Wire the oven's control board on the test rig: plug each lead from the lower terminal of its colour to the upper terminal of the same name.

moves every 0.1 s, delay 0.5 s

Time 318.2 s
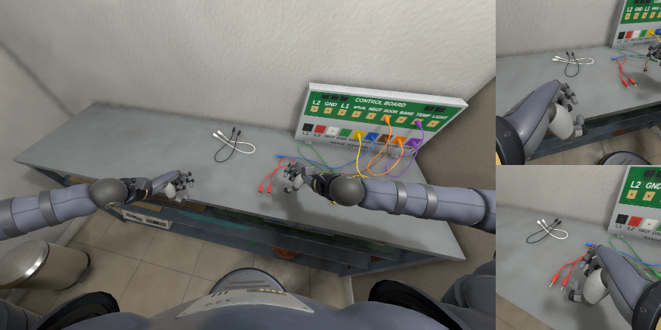C552 R533625328443582508515500599014t518526607i517567608m506544575r490541567l478539559e630568270 L453626318557582492485500401013t517473607i517433607m507456574r490460566l478461560e364558250 E498552

R526499506500486500500
R521500505500488500500e505483492
R519501503500489500500
R519500503500490500500
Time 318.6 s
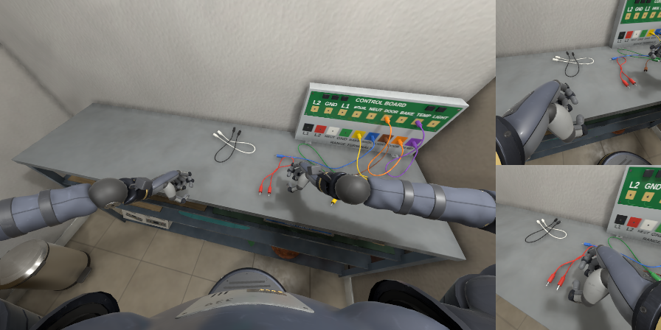C552 R538625328443582506511500599014t518526607i517567608m506544575r490541567l478539559e633565266 L453626318557582491485500401013t517473607i517433607m507456574r490460566l478461560e364558250 E498552

R519501502500491500500
R519501502500491499500
R518502502500490499500
R519501502500489500500
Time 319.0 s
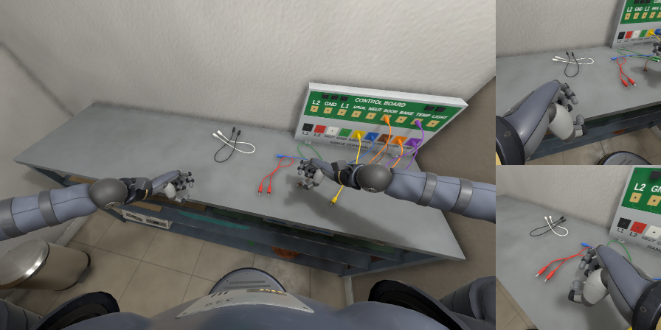C552 R549625330443582495491500600014t518526607i517567608m506544575r490541567l478539559e635557260 L452626318557582492485500401013t517473607i517433607m507456574r490460566l478461560e364558250 E498552

R526503502500486500500
R535504502500483500500
R539505501500481501500
R540506500500480501500
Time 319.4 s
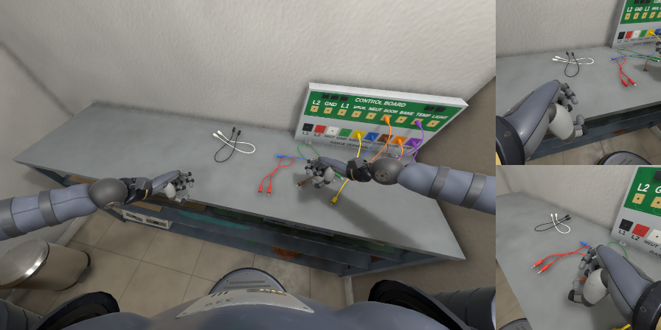C552 R557625331444582487478500598014t518526607i517567608m506544575r490541567l478539559e636554258 L453626318557582492485500401013t517473607i517433607m507456574r490460566l478461560e364558250 E498552

R538508499500481500500
R534510498500482500500
R529514496500486500500
R522518493500490500500
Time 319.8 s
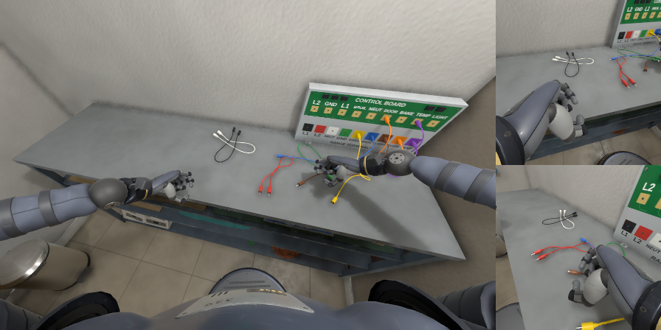C552 R569627332448582476459501591014t518526607i517567608m506544575r490541567l478539559e637556257 L453626318557582492485500401013t517473607i517433607m507456574r490460566l478461560e364558250 E498552

R511517492
R502513493
R499507496
R499502499
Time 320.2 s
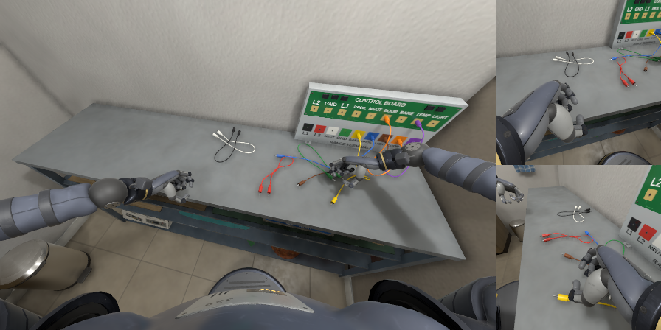C552 R584629331455582465438500579014t518526607i517567608m506544575r490541567l478539559e635558261 L452626318557582492485500401013t517473607i517433607m507456574r490460566l478461560e364558250 E498552

hold
hold
hold
R495507494500499499500
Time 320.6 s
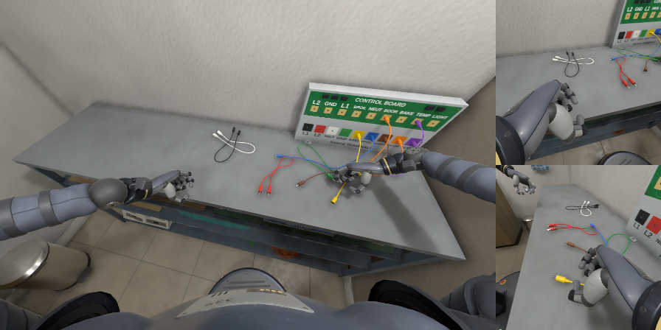C552 R591637328459582459429500571014t518526607i517567608m506544575r490541567l478539559e634561263 L452626318557582492485500401013t517473607i517433607m507456574r490460566l478461560e364558250 E498552

R490514488
R488517486500499500500
R489515487
R490514489
R493512492
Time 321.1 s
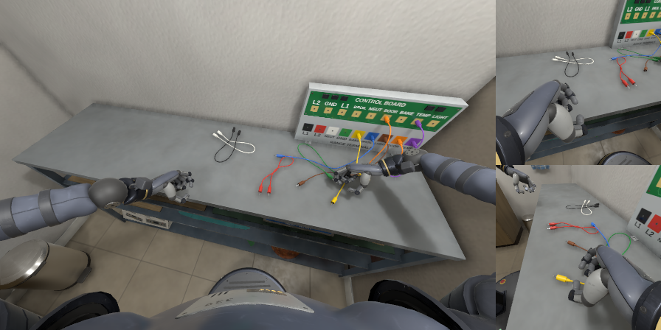C552 R591637328459582459429500571014t518526607i517567608m506544575r490541567l478539559e634561263 L452626318557582492485500401013t517473607i517433607m507456574r490460566l478461560e364558250 E498552

R495511495
R497509497
hold
hold
